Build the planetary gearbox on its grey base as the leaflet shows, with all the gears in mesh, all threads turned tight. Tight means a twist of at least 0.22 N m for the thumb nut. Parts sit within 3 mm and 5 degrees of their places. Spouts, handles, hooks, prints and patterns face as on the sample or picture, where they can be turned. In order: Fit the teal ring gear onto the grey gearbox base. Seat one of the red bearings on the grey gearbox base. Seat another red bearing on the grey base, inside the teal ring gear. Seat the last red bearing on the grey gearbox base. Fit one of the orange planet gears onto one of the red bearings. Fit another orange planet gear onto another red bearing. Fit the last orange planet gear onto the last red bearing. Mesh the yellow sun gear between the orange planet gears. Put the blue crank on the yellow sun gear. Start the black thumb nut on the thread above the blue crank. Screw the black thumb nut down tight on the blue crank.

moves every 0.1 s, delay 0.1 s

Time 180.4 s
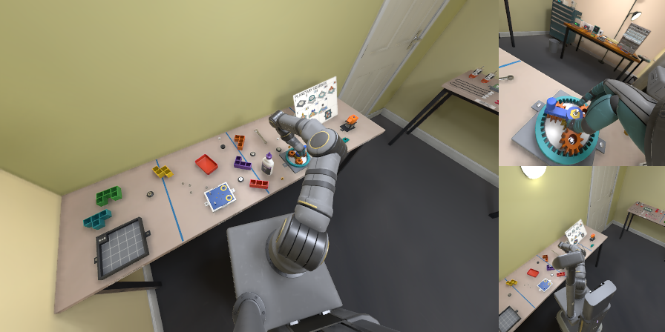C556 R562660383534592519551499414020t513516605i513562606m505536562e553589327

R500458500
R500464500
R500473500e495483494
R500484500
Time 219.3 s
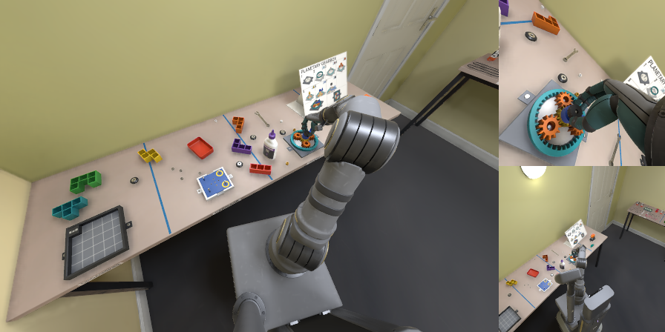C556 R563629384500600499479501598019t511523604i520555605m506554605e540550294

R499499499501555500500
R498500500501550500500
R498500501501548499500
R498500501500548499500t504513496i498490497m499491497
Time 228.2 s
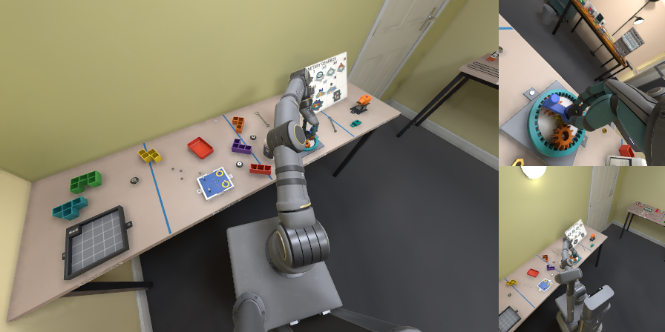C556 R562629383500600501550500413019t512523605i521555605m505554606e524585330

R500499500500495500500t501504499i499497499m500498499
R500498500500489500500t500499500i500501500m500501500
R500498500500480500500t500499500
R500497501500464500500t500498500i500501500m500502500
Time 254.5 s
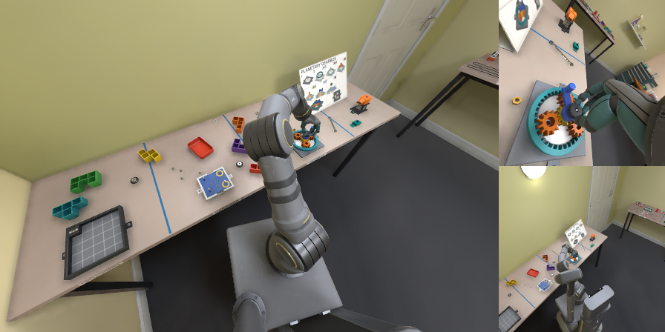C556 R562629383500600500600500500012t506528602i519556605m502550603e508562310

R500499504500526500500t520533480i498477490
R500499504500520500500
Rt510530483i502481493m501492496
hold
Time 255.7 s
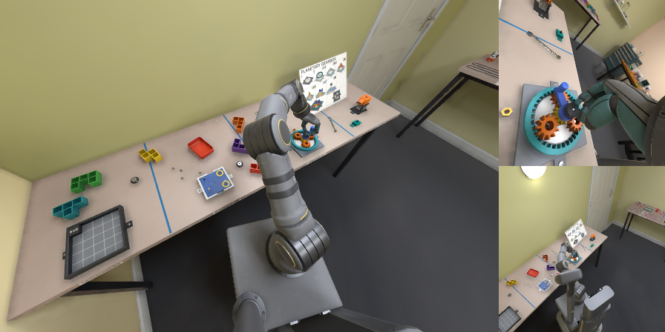C555 R562629382500600500597500478004t507535600i520557605m504545601e508566315

R503502507501469500500i500505500m503523505
R504502507501463500500t502497500i500501500m503526505
R502503502500463500500t499502500i500499500m502510502
R500501499500473500500t499504500i500498500m500496500
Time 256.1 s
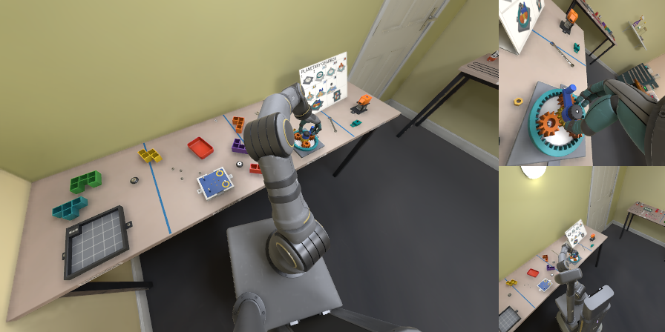C556 R562629383500600500600500507042t514512604i520565605m506569606e509561308

R499501500500484500500m499491499
Rm499493499
hold
R500500500500500500500t499500500
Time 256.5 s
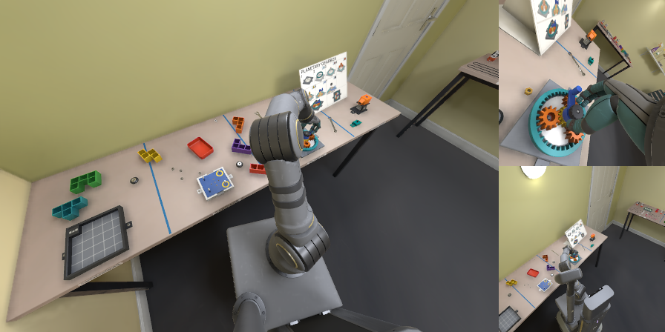C556 R562629384500600500595500531034t513516604i520563605m505563605e511557304

hold
Rt500504500i500495500m500495500
R501500501
Rt500505500i500495500m500495500
Rt500504500i500495500m500495500
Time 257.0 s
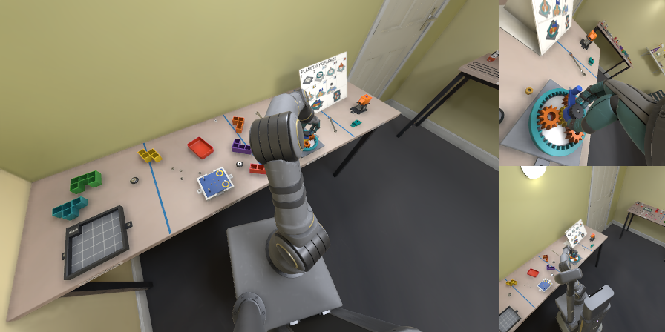C556 R562630384500600500595500531027t513519604i520559605m505559605e511557304

R500500501t500504500i500495500m500495500
Rt500504500i500495500m501500500
R499500501500504500500t500506499i499497499m500497499
R499500500500510500500t502521493i498490497m499489496
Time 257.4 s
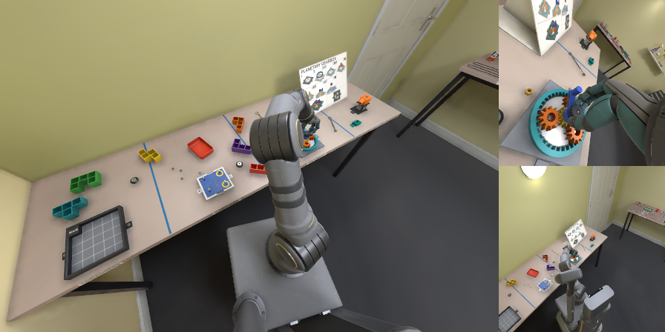C556 R562630384500600500595500531022t513522605i520555606m506557606e511557304

R499500500500517500500t503528488i498486494m499485493
R499500500500521500500t503527489i498486495
R499499500500524500500t504528488i498484494m500483493
R499499500500524500500t506532485i497483493m499481491
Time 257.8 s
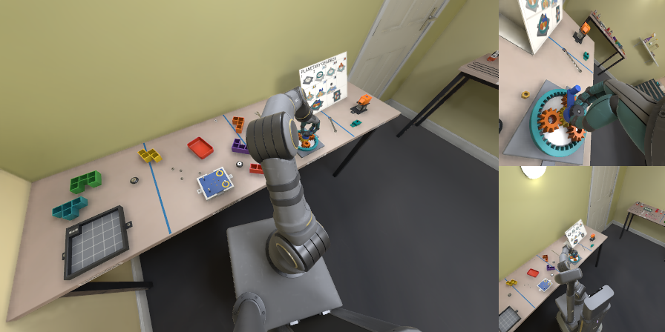C556 R562630384500600500599500513018t510524604i521554605m505556605e508561308

R499499500500521500500t508535482i496481492m498479490
Rt510536481i496481492m498477489
Rt512535481
R500499499i495480491m505480490
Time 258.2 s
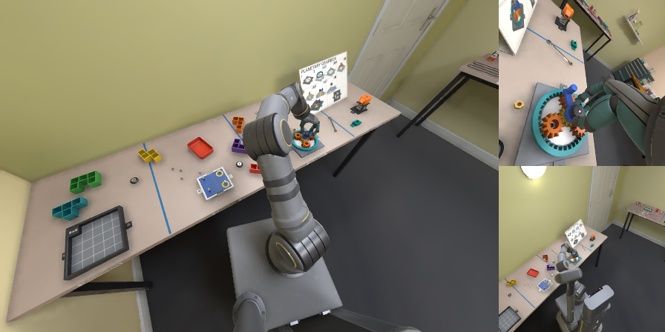C556 R562630384500600500600500492015t508526603i523552605m501555605e508564312

hold
hold
R500499498500511501500
R500499499500519501500t514536481i502476491m506482491
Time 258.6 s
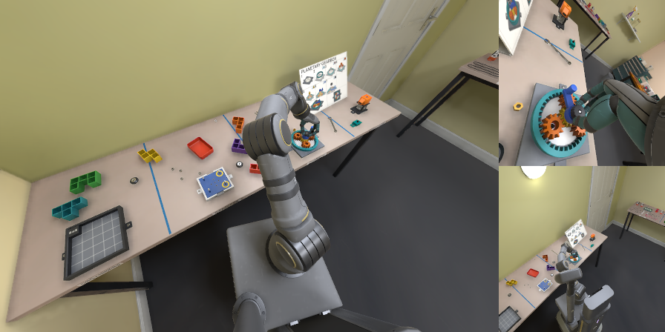C556 R562630384501600500600499492016t507525603i515556605m499553605e508565312

R499499499500518500500
R499499500500512500500
hold
hold
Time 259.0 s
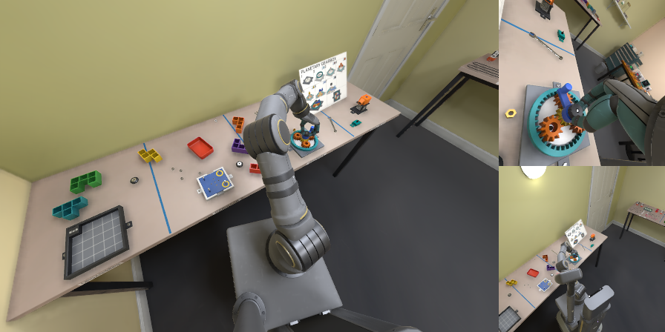C556 R562630383500600500597500475017t508525604i515555605m506554605e508568316

hold
hold
Rt507520493i502487496m499490495
Rt501500500i499500500m500499500
Rt500499500i499501500m500501500
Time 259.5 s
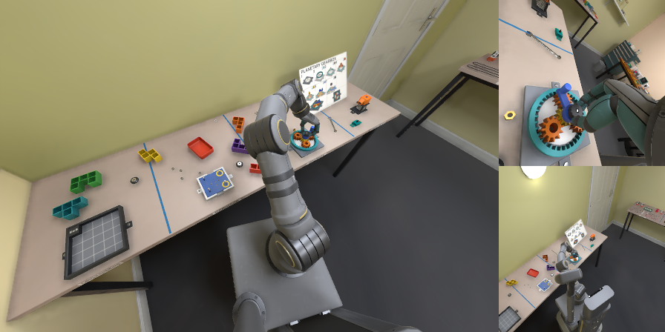C556 R562630383501600500596500473019t507524604i516557606m506555606e508568316

Rt501499500i499501500m500501500
R499500502t501499500i499501500m500501500
Rt501498500i499501500m501501500
Rt503491500i501508499m501507499
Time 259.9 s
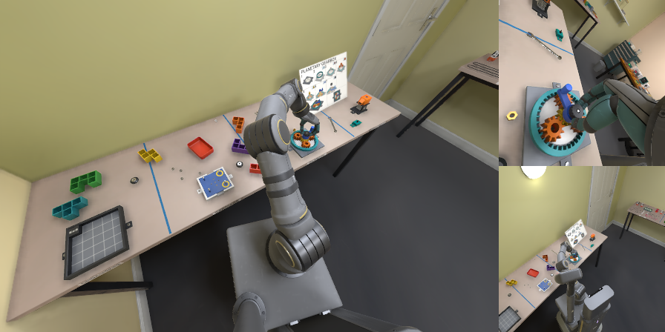C556 R562629384500600500596500473024t508522604i515559606m505558606e508568316

Rt504493500i501506499m501507499
Ri503503499m500505499
Rt502499501i502499500m500501500
Rm500499500
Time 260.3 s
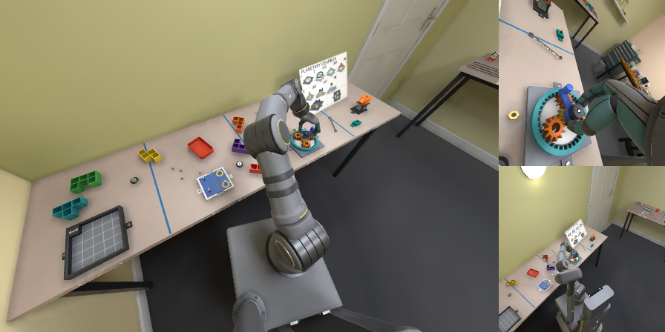C556 R562630384500600500596500474036t511515604i518564605m506564605e508568316

Rt501500500i502499500
hold
hold
Ri501500500
hold
R501500500
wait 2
R501496500
R501491499
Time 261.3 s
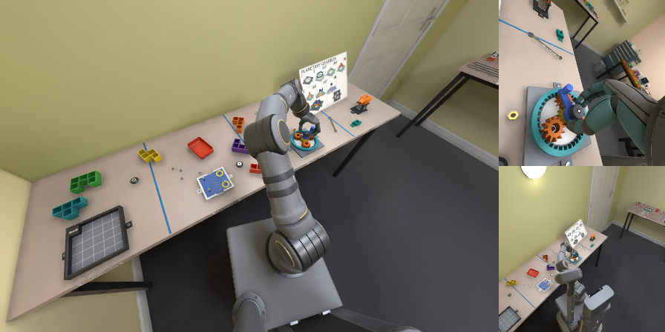C556 R562629384500600500596500474035t512515604i520563605m506563605e508568316

R502486499
R503484498501499500500
R504482498504498499500
R505481496507496498500
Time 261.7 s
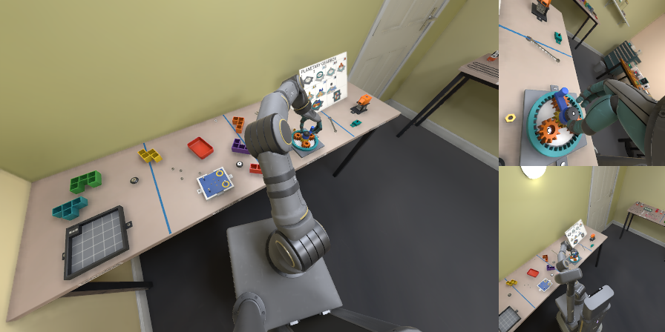C556 R563625383500600502597500475035t512515604i520563605m506563605e509566314

R507478494511493497500
R509476492514491497500
R512473489518490497500
R515472488520489497500
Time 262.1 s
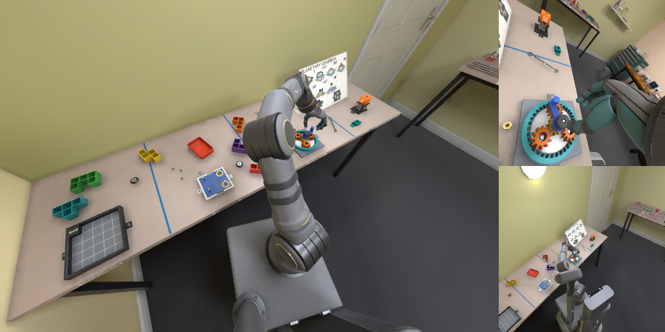C556 R566617382503599516599500483035t512515604i520563605m506563605e508558304

R516473486520489498500
R516476487519489499500
R514482489515491499500
R511489492511493500500
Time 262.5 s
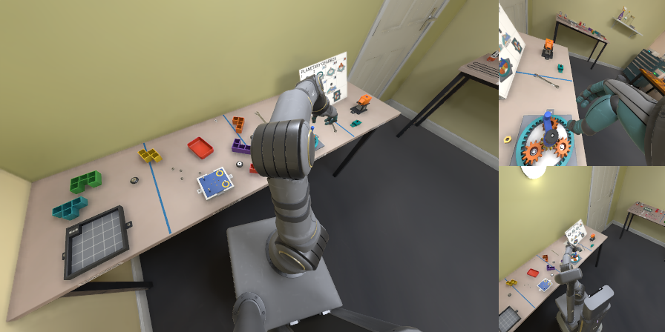C556 R570609379502593536600500494035t512515604i520563605m506563605e511550292

R507494495
hold
hold
hold
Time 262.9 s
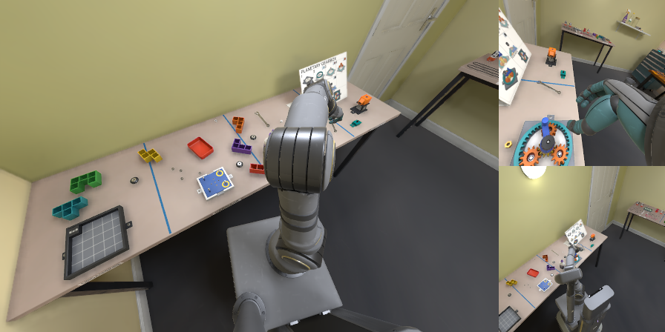C556 R572607377500591542600500499035t512515604i520563605m506563605e515547285

R500500501
hold
hold
hold
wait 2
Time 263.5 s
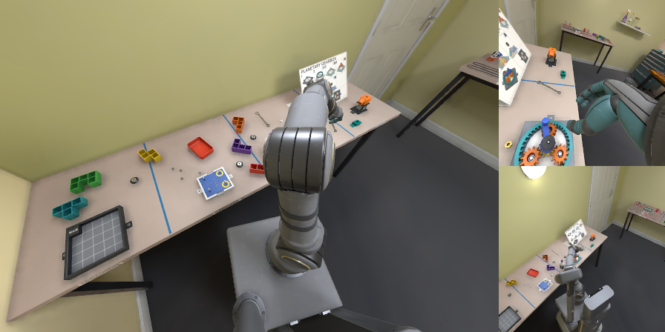C556 R572607377500591542600500498035t512515604i520563605m506563605e515547285

hold
hold
hold
hold
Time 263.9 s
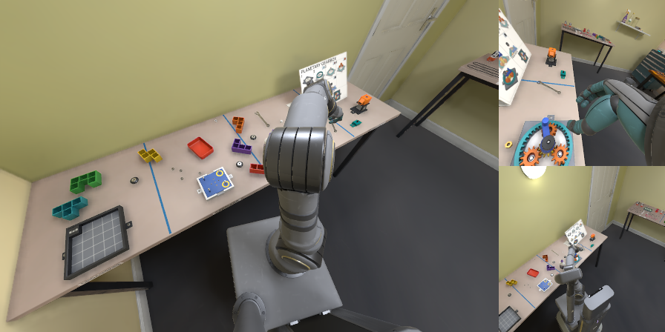C556 R572607377500591542600500498035t512515604i520563605m506563605e515547285

done
